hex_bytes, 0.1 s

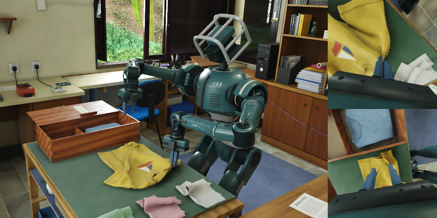R -158 544 1544, -11 99 13, 82 2 57, 35. L 67 702 1306, -7 99 -13, 86 -1 -51, 3. Base. Camera 764, 1 32 95, 100 -3 0

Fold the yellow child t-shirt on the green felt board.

800800800800800800AF27F381B7FF7F17F181CFBE800800800
